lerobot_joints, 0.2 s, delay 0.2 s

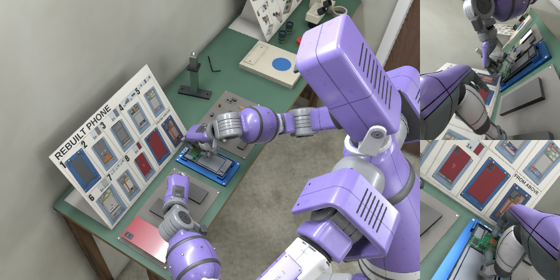R joints 70 8 -49 97 8 -93 50, 558 19 17, 2 0 -100, 100 -1 2, 17, tips 17 24 107, 17 68 108, 6 44 68, -10 41 61. L joints 60 69 -47 109 112 -25 -68, 519 194 58, 47 -27 -84, -31 84 -44, 55, tips 15 1 125, 15 -94 126, 6 -44 74, -10 -40 66. Torso joints 408. Base. Camera 87 708 1159, 32 -52 -79, -85 -53 0
{"right_j1.pos": 69.6, "right_j2.pos": 7.9, "right_j3.pos": -49.5, "right_j4.pos": 96.6, "right_j5.pos": 7.5, "right_j6.pos": -93.0, "right_j7.pos": 50.0, "right_grip.pos": 18, "right_thumb_x.pos": 16.7, "right_thumb_y.pos": 23.8, "right_thumb_z.pos": 107.0, "right_index_x.pos": 17.1, "right_index_y.pos": 67.8, "right_index_z.pos": 107.9, "right_middle_x.pos": 6.4, "right_middle_y.pos": 44.1, "right_middle_z.pos": 68.2, "right_ring_x.pos": -10.0, "right_ring_y.pos": 41.5, "right_ring_z.pos": 61.0, "left_j1.pos": 59.8, "left_j2.pos": 69.0, "left_j3.pos": -47.0, "left_j4.pos": 108.9, "left_j5.pos": 111.8, "left_j6.pos": -25.2, "left_j7.pos": -68.0, "left_grip.pos": 58, "left_thumb_x.pos": 14.6, "left_thumb_y.pos": 1.4, "left_thumb_z.pos": 124.7, "left_index_x.pos": 14.6, "left_index_y.pos": -94.5, "left_index_z.pos": 125.9, "left_middle_x.pos": 6.4, "left_middle_y.pos": -43.6, "left_middle_z.pos": 74.1, "left_ring_x.pos": -10.0, "left_ring_y.pos": -40.2, "left_ring_z.pos": 65.8, "t1.pos": 407.8, "forward.pos": 0.0, "left.pos": 0.0, "turn_left.pos": 0.0}

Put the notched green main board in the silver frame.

{"right_j1.pos": 69.8, "right_j2.pos": 7.6, "right_j3.pos": -49.5, "right_j4.pos": 96.4, "right_j5.pos": 7.6, "right_j6.pos": -93.2, "right_j7.pos": 50.0, "right_grip.pos": 15, "right_thumb_x.pos": 16.7, "right_thumb_y.pos": 25.4, "right_thumb_z.pos": 105.7, "right_index_x.pos": 17.2, "right_index_y.pos": 64.5, "right_index_z.pos": 106.7, "right_middle_x.pos": 6.4, "right_middle_y.pos": 43.6, "right_middle_z.pos": 68.9, "right_ring_x.pos": -10.0, "right_ring_y.pos": 41.0, "right_ring_z.pos": 61.3, "left_j1.pos": 59.8, "left_j2.pos": 69.0, "left_j3.pos": -47.0, "left_j4.pos": 108.9, "left_j5.pos": 111.8, "left_j6.pos": -25.2, "left_j7.pos": -68.0, "left_grip.pos": 58, "left_thumb_x.pos": 14.7, "left_thumb_y.pos": 1.4, "left_thumb_z.pos": 124.7, "left_index_x.pos": 14.6, "left_index_y.pos": -94.6, "left_index_z.pos": 125.9, "left_middle_x.pos": 6.4, "left_middle_y.pos": -43.7, "left_middle_z.pos": 73.9, "left_ring_x.pos": -10.0, "left_ring_y.pos": -40.2, "left_ring_z.pos": 65.9, "t1.pos": 407.8, "forward.pos": 0.0, "left.pos": -0.1, "turn_left.pos": 0.0}
